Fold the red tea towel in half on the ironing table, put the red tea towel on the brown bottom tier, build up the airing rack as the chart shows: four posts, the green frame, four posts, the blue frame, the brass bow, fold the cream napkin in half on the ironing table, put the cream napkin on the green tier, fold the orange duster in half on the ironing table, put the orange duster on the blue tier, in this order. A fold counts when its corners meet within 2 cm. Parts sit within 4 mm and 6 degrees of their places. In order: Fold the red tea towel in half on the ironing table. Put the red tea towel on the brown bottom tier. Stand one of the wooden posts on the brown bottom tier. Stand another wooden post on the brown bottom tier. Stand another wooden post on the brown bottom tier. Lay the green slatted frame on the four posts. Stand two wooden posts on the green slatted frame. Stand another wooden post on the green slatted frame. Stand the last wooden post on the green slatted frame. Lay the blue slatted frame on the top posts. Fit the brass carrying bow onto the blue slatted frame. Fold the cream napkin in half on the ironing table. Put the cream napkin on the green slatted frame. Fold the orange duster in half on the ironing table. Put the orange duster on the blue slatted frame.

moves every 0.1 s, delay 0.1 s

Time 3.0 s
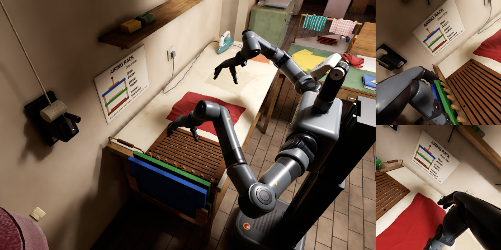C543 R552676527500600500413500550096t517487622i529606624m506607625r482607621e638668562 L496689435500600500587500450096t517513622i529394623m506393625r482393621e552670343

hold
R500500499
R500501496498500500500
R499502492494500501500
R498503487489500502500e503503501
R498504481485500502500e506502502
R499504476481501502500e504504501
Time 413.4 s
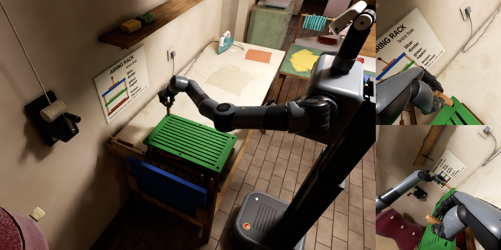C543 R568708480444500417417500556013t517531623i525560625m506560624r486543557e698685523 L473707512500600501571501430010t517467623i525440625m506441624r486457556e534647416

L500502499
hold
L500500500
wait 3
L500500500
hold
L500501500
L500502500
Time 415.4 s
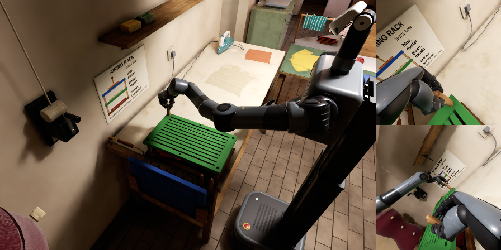C543 R568708480444500417417500556013t517531623i525560625m506560624r486543557e698685523 L473710512501600502571501430010t517467623i525440625m506441624r486457556e535648417

L500502500
L500502500
L500503500t506473489i499518493m500511495
L500504500
L500500500
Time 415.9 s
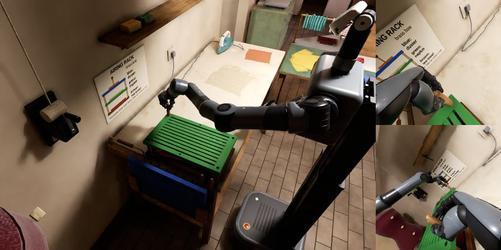C543 R569708480444500417417500556013t517531623i525560625m506560624r486543557e698685523 L473711513500600502571501430010t517467623i525440625m506441624r486457556e535649417

hold
hold
hold
hold
hold
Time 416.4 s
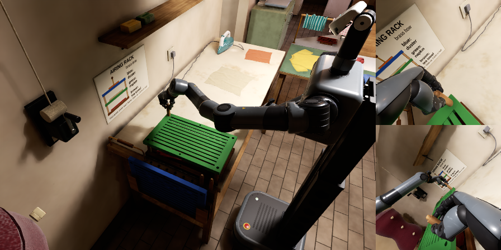C543 R568708480444500417417500556013t517531623i525560625m506560624r486543557e698685523 L473711512501600502571501430010t518467623i525440625m506442624r486457556e535648417

hold
L500501500
L500502500
L500503500t503473489
L500504500
L500505500
hold
L500506500
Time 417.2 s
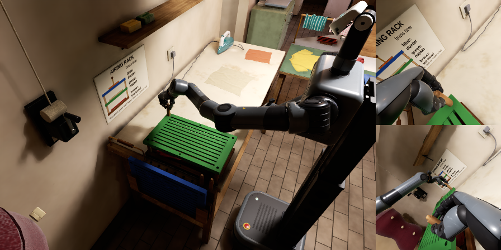C543 R569708480444500417417500556013t517531623i525560625m506560624r486543557e698685523 L473711512500600502571501430010t517467623i525440625m506441624r486457556e535649417

L500507500
L500508500
L499509500
hold
L499501501500500500500
L499502500
L499502500
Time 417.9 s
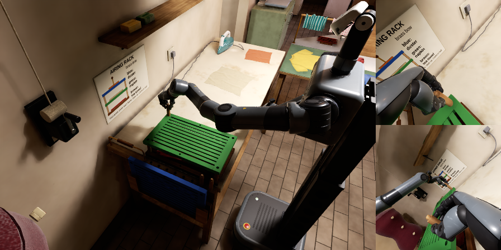C543 R569708480444500417417500556013t517531623i525560625m506560624r486543557e698685523 L473711513500600502571502430010t517467623i525440625m506441624r486457556e535649417

hold
hold
hold
L499502500499500499500t503479493i499514495m500508497
Lt501493498i500505498m500503499
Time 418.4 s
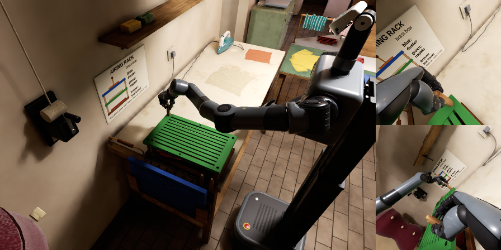C543 R569708480444500417417500556013t517531623i525560625m506560624r486543557e698685523 L473711513500600502571502430010t517467623i525440625m506441624r486457556e535649416

L500502500t500501500i500499500m500499500
Lt500501500i500499500m500499500
Lt500501500i500498500m500498500
Lt500501500i500498500m500497500
Lt500505500i501494500m500493500r500501502
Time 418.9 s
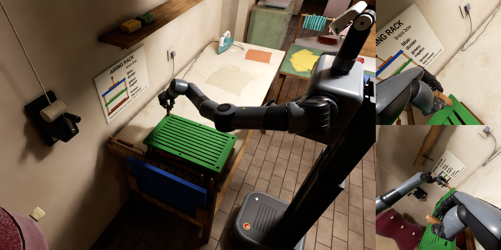C543 R568708480444500417417500556013t517531623i525560625m506560624r486543557e698685523 L473711512501600501571500430015t517470624i525438625m506440625r486457556e535649417

Lt500507500i501494500m500492500r500501505
Lt500504500m500495500r500503506
Lr500502506
Ri499483493m500489495 Lt500499500r500501505
Lr500500504
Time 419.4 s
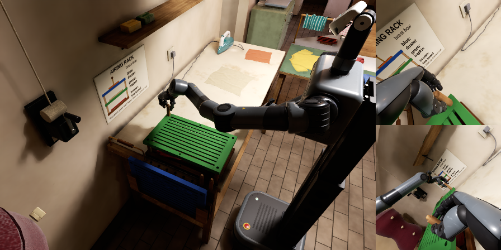C543 R568708480444500417417500556013t517531623i525560625m506560624r486543557e698685523 L473711512501600501571500430027t517475624i525431625m506432625r487460563e535649417

Li500501500
hold
hold
L500493500
L500484500
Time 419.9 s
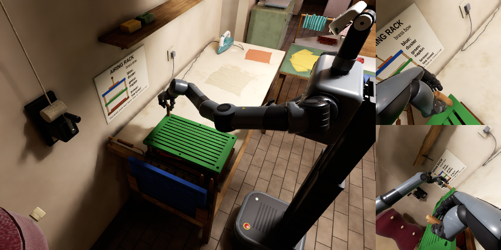C543 R568708480444500417417500556013t517531623i525560625m506560624r486543557e698685523 L473710513501600501571500430026t517475624i525432625m506432625r487460566e535648417

L500476499r500500501
L502472496
L505475491
L508481484500499500500
R499500498 L510491476500497500500
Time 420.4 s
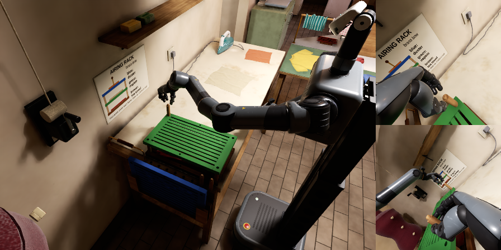C543 R568708480444500417417500556013t517531623i525560625m506560624r486543557e698685523 L475698510500600502572501430026t517475624i525432625m506432625r487460567e532644412

L510499472500497500500
R499499497 L510503470500497499500e498498467
R499499497 L510503470499497499500e499495469
R499499498 L510502470
R499500498 L510503470499498500500
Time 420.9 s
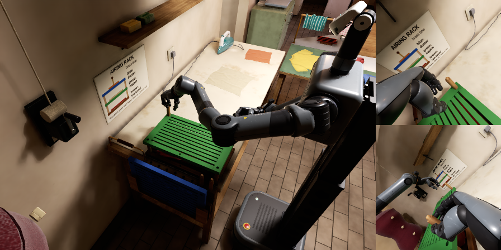C543 R568708479444500417417500556013t517531623i525560625m506560624r486543557e698686521 L480698492500600501576501434026t517475624i525432625m506432625r487460567e531643390

R499500497 L509503470
R499500497 L509503470500498499500
R498499497 L509503470500498499500
R498499497 L510503471499498499500
R499499497 L510503471499498500500
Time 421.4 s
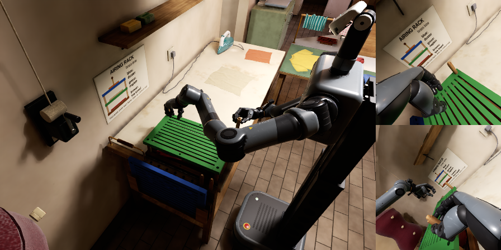C543 R567708477444500417417500556013t517531623i525560625m506560624r486543557e698687520 L485699477500600501578501437026t517475624i525432625m506432625r487460567e533642377

R499500497 L510503471499498500500
R499499497 L510504471499498499500
R498499497 L511504471500498499500
R498500497 L511504471500498500500
R498500497 L512504471499498500500
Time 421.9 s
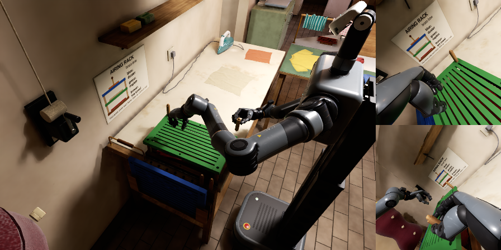C543 R566707476444500417417500556013t517531623i525560625m506560624r486543557e697688518 L490701461500600501580500440026t517475624i525432625m506432625r487460567e538639362

R498500497 L513504472499498500500
R499500496 L513504472500498500500e514486479
R499500496 L513505472500497499500
R498500496 L514505472
R498500496 L514505472500498500500
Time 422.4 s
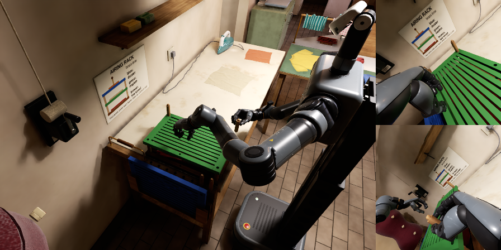C543 R565708474444500417417500556013t517531623i525560625m506560624r486543557e697689516 L497704445500600500583500444026t517475624i525432625m506432625r487460567e546633349

R498500496 L514505473500498500500
R498500496 L515506473500498500500
R497500496 L515506473499497500500
R498500495 L515507473
R498500495 L515508474500498499500
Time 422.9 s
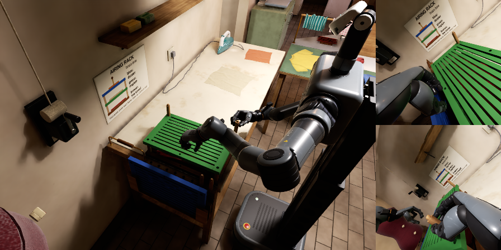C543 R564708471444500417417500556013t517531623i525560625m506560624r486543557e696691513 L505707430499600500585500448026t517475624i525432625m506432625r487460567e556624340

R497501495 L515510474500497499500
R497501495 L515511475500497500500
R497501495 L516515478500497500500
R498501496 L515519480500497500500
R498501497 L511524487
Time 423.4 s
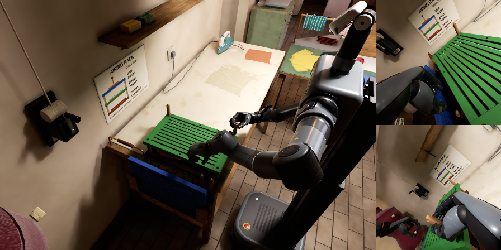C543 R562708468444500417417500556013t517531623i525560625m506560624r486543557e695693510 L513714417500600500588500452026t517475624i525432625m506432625r487460567e564616335

R498501497 L507528493500499499500
R498501498 L505528497
R499501499 L503524499
R500501499 L502518500
L501512500
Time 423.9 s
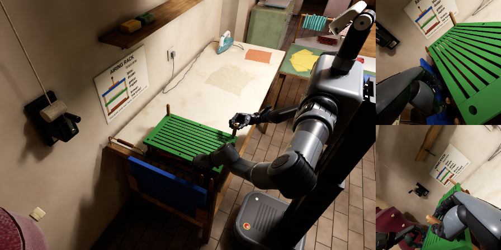C543 R561709467444500417417500556013t517531623i525560625m506560624r486543557e694694509 L516727414501600500589499454026t517475624i525432625m506432625r487460567e562624335

hold
R500500500 L500502500
hold
hold
L500499500
hold
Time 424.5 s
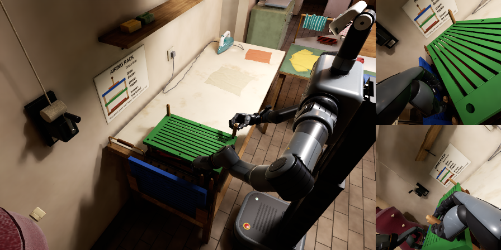C543 R561709467444500417417500556013t517531623i525560625m506560624r486543557e694694509 L516730414501600500589499454026t517475624i525432625m506432625r487460567e562627335

hold
L500499500
hold
L499499501
hold
L500500500
hold
L501502500
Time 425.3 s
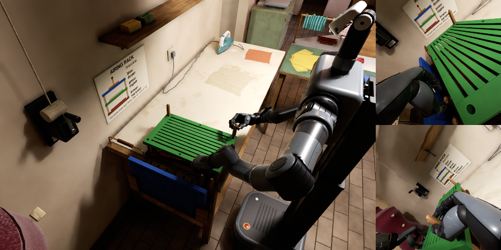C543 R561709467444500417417500556013t517531623i525560625m506560624r486543557e694694509 L516729414501600500589500454026t517475624i525432625m506432625r487460567e562626335

R500501500 L501503501
L500504502500500501500
R499501501 L500505502
R499502501 L500506501
L500505501
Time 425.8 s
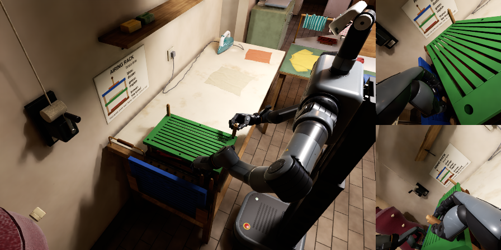C543 R561709467444500417417500556013t517531623i525560625m506560624r486543557e693694509 L516731414500600500589500454026t517475624i525432625m506432625r487460567e561629335

R500501500 L500505501500499500500
R500501500 L500505500e498504502
L501505500e497501501
R500501500 L501505501
L500506500
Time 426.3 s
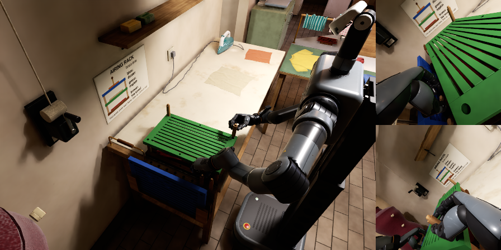C543 R561710467444500417417500556013t517531623i525560625m506560624r486543557e693694510 L516735415500600500589500454026t517475624i525432625m506432625r487460567e560631336

R500501500 L500505500
R500501499 L500505500
R500501499 L500505500
R500501500 L500505500
L500505500
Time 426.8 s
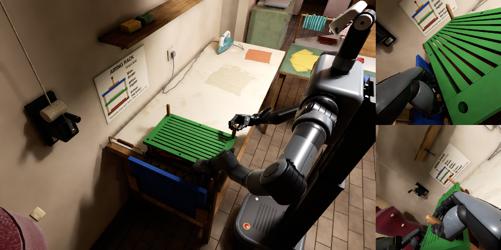C543 R561711467444500417417500556013t517531623i525560625m506560624r486543557e693694510 L516738415500600500589500454026t517475624i525432625m506432625r487460567e560634336

R500501500 L500506500
R500501500 L500505500
R500501500 L501504500
L500503500
L500503500
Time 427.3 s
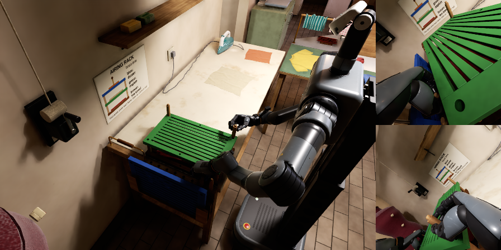C543 R561711467444500417417500556013t517531623i525560625m506560624r486543557e693694510 L516740415500600500589500455026t517475624i525432625m506432625r487460567e560636336

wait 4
L500500500
hold
L500501500
hold
hold
hold
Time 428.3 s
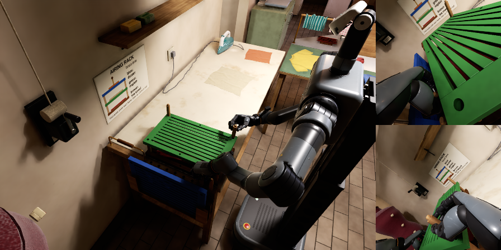C543 R561711467444500417417500556013t517531623i525560625m506560624r486543557e693694510 L516741415500600500589500455026t517475624i525432625m506432625r487460567e560637336

R500501500 Lt500494500i499506500m500505500
R500502500
R500502500 Li499507500m500505500
R500502500 Lt500495500i499507500m500506500
R501502500 Lt500500499i500502500m500506500
R501502500 Li500501499m500506500
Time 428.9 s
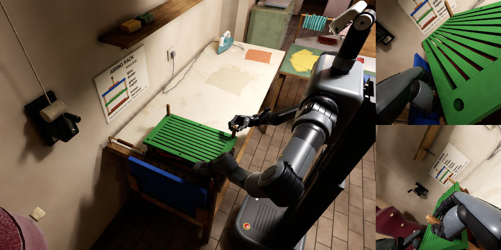C543 R561712467444500417417500556013t517531623i525560625m506560624r486543557e692694510 L516741415500600500589500455014t516470624i525439626m506439625r487460567e560637336

R500502500 Lt501493498i499506498m500502499
Lt502481495i499511497m500505497r500500498
R500502500 Lt502475492i499513496m500507495r500500497
R500502501 Lt502477493m500508496
R500502501 Lt503479493i499513495m500509495r500500497
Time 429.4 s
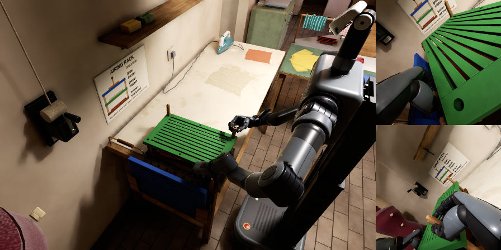C543 R561714467444500417417500556013t517531623i525560625m506560624r486543557e692694511 L516741415500600500589500455011t516468623i525441625m506440625r487460565e560637336

R500502500 Lr500500497
R500502500 Lr500500497
R500502500
R500502500 Lm500509496r500500497
R500502500
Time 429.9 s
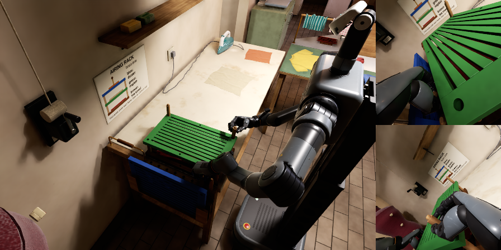C543 R561715467444500417417500556013t517531623i525560625m506560624r486543557e691694511 L516741415500600500589500455011t516468623i525441625m506441624r487460561e560637336

R500503500
Lr500499498
R500500500
hold
R500500499 Lr500499499
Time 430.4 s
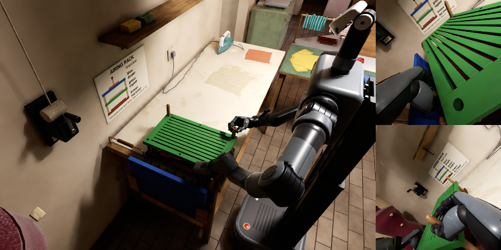C543 R561715468444500417417500556013t517530623i525560625m506560624r486543557e691694512 L516741415500600500589500455011t516468623i525441625m506440624r487459558e560637336

hold
hold
Lt504479493r500499499
Rt503521493i499487496m500492497
Rt501507498i500496499m500497499
Rt500499500i500501500m500501500 Lt504478492i499514495m500510495
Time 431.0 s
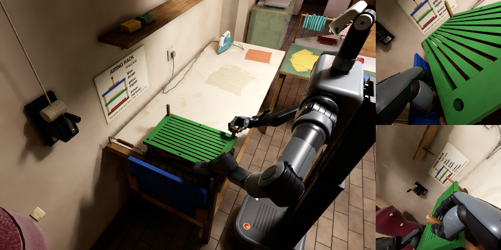C543 R561715467444500417417500556013t517530623i525560625m506560624r486543557e691694511 L516741415500600500589500455011t516468623i525441625m506441624r486458556e560637336

Rt500499500 Lt504477492
Rt500498500i500502500m500502500 Li499515495m500511495
Rt500498500i500502500m500502500 Lt504476491
Rt500495500i501507500m500506500r500499501 Li499515494
Rt500491500i501512499m500511500r500499505 Lt504475491i499516494
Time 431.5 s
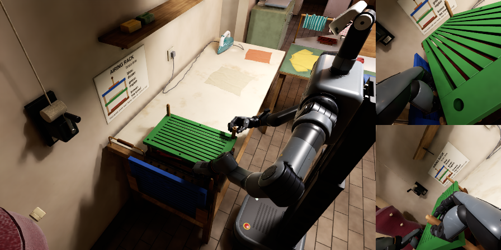C543 R561715467444500417417500556021t517526623i525564625m506564625r486543557e691694511 L516741415500600500589500455011t516468623i525441625m506441624r486458556e560637336

Ri501511499m500511500r500497507 Lt504475490m500512494
Rr500498507 Lt504474490
Rr500499505
Rr500500503 Lt504473489
Li499517493
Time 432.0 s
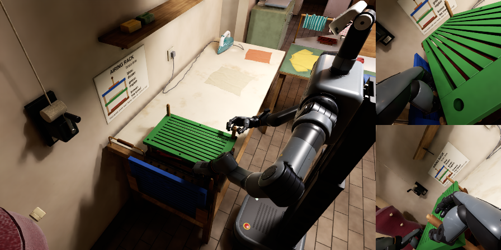C543 R561715467444500417417500556039t517519623i526575624m506575625r487540566e691694511 L516741415500600500589500455010t516467623i525441625m506441624r486458556e560637336

Rr500500501 Lm500513494
Lt505473489
hold
hold
hold
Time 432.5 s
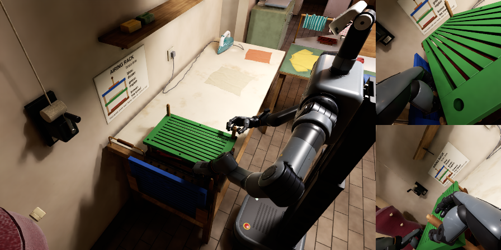C543 R561715467444500417417500556040t517518623i526575624m506575625r487540566e691694511 L516741415500600500589500455010t516467623i525441625m506441624r486458556e560637336

R501500501 L500499500
R502500502 L500497500
R503500503 L500495500
R503500504 L500494500
R503499504 L500494500
R502499504 L500495500
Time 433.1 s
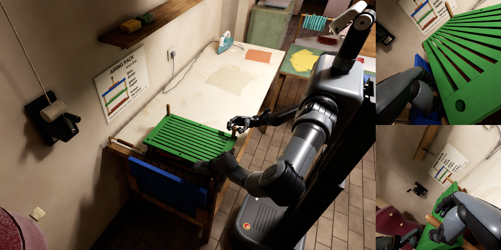C543 R562715469444500417417500556040t517518623i526575624m506575625r487540566e692693513 L516739415500600500589500455010t516467623i525441625m506441624r486458556e560635336

R502500504 L500495500
R502500504 L500495500
R502500503 L500496500
hold
hold
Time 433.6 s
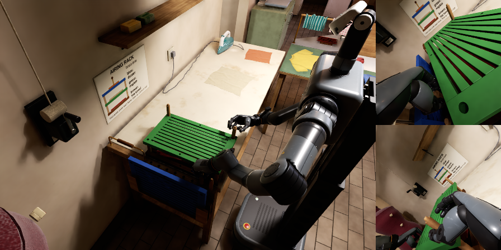C543 R563715471444500417417500556040t517518623i526575624m506575625r487540566e693692515 L516737415500600500589500454010t516467623i525441625m506441624r486458556e560633336

hold
R503499503 L500493500
R506499506 L500485499
R508500510 L500477499
R509499514 L500471500
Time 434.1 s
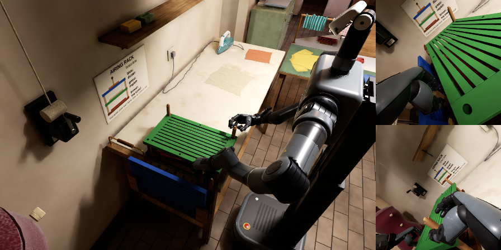C543 R565715472444500417417500556040t517518623i526575624m506575625r487540566e694691516 L516732414500600500589500455010t516467623i525441625m506441624r486458556e561630335

R510498516 L499469500
R510498517 L499470500
R508497520 L499471500
R505495522 L498470501
R501492524 L496471503
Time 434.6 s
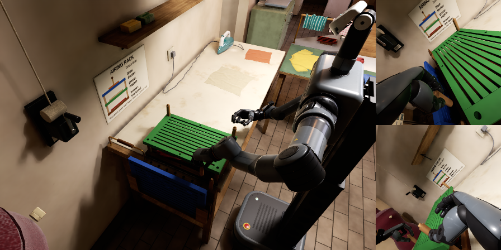C543 R570713483444500417417500556040t517518623i526575624m506575625r487540566e697683527 L516714414500600500589500454010t516467623i525441625m506441624r486458556e566613335

R498490526 L493473505
R496490527 L491478506
R496490528 L489483506
R497490528500502500500 L486487508500501500500
R497490527500504500500 L482491511500502500500
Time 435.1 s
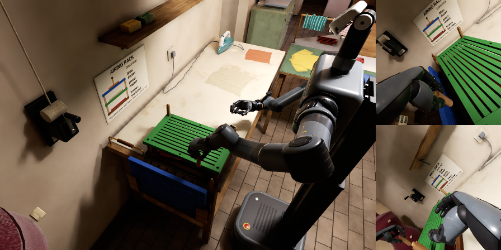C543 R569708497444500417417500556040t517518623i526575624m506575625r487540566e696676536 L511703417500600500589500454010t516467623i525441625m506441624r486458556e567609335

R498491525500504500500 L478493514500503500500
R498492524500504500500 L476494516500503500500
R498493523500504500500 L475495516500502500500
R498494521500503500500 L475496517500502501500
R498494519500503500500 L476497517500502501500
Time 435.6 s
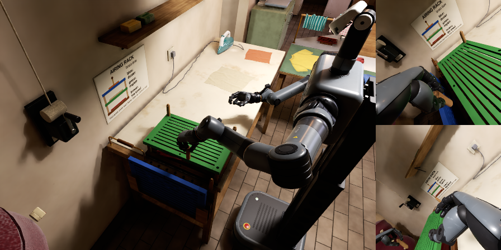C543 R567703512438500422422500562040t517518623i526575624m506575625r487540566e697670539 L497700426500600500586500449010t516467623i525441625m506441624r486458556e558619338

R498494517500503500500 L476497516500502500500
R499495516500503500500 L475497516500502500500e483513512
R498495516500503500500 L475497517500502501500
R498495515500503500500 L476498517500502501500
R499495514500504500500 L476499517
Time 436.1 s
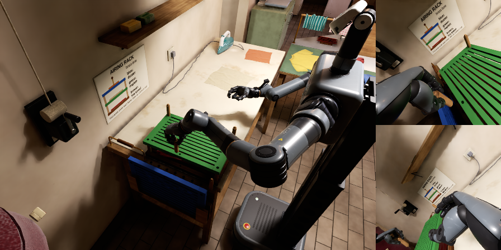C543 R566700521433501425425500567040t517518623i526575624m506575625r487540566e698668540 L484699436500600500584500446010t516467623i525441625m506441624r486458556e549628346

R499495514500504500500 L476499517500502501500
R499495513500503501500 L476499517
R499495512 L476499517500502500500
R498496512 L476500518500502500500
R498496511 L476500518500502501500
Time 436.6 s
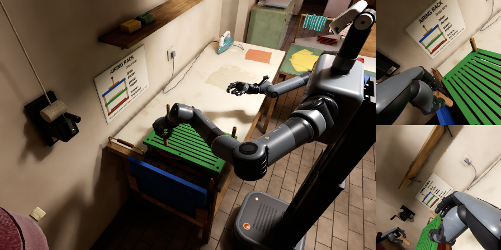C543 R566697528430500428428499570040t517518623i526575624m506575625r487540566e699667541 L471698446500600500582500443010t516467623i525441625m506441624r486458556e541635357

R499496509 L477500518
R499496507 L477499518501501500500
R499497507 L477500518501502500500e488505526
R499497508 L477499519500502501500e489503527
R499497508 L477499519e490505529
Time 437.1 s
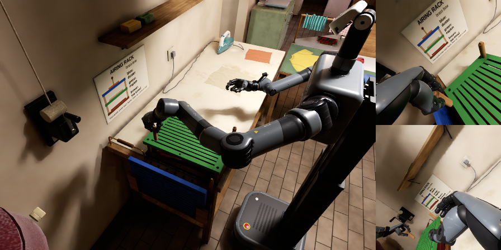C543 R565696532430500428428500570040t517518623i526575624m506575625r487540566e698665543 L459698455500600500580500440010t516467623i525441625m506441624r486458556e535639368

R499496509 L477500519500502501500e491504530
R499496510 L479501518
R498495512 L484505513500502501500
R497494513 L491509507500502500500
R498495509 L496510503
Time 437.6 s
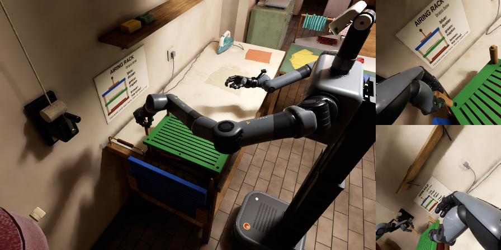C543 R564693538430500428428500570040t517518623i526575624m506575625r487540566e696662546 L449700464500600500578500437010t516467623i525441625m506441624r486458556e531641384

R499497504 L499509500
L501506499500500501500
hold
hold
hold
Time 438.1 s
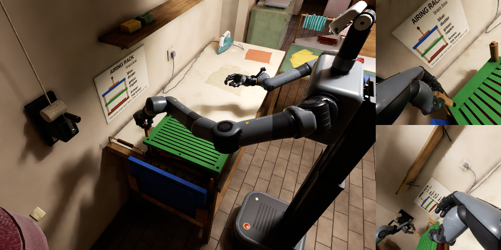C543 R564692540430500428428499570040t517518623i526575624m506575625r487540566e695660547 L448703465500600500578500437010t516467623i525441625m506441624r486458556e531643387

L500501500
R500500500 L499503500501500500500
L500504499
L500504499501500500500
L500505500501501501500
L500506500501501501500
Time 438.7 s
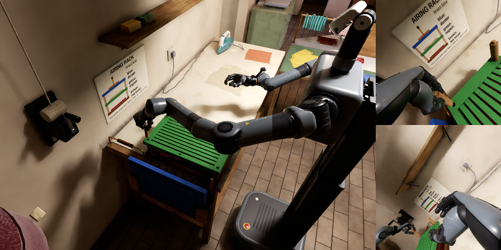C543 R564692540430500428428500570040t517518623i526575624m506575625r487540566e695660547 L448705465499600501578501437010t516467623i525441625m506441624r486458556e531644386

L500505500501500500500
L500504500501500500500
L500503500
L501502500
L501501500
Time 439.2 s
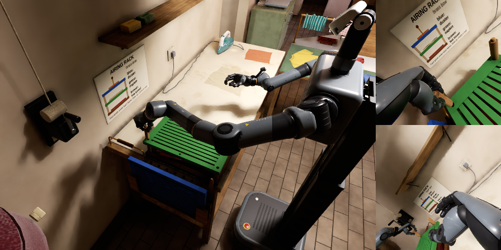C543 R564692540430500428428500570040t517518623i526575624m506575625r487540566e695660547 L448708465499600503577503436010t516467623i525441625m506441624r486458556e532645386

hold
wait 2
L500501500
hold
L500502500
L500502500
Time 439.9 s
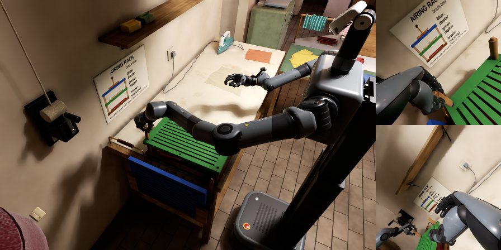C543 R564692540430500428428500570040t517518623i526575624m506575625r487540566e695660547 L448708465499600503577503436010t516467623i525441625m506441624r486458556e532646386

L500502500
L500502500
L500502500
L500502500
L500502500
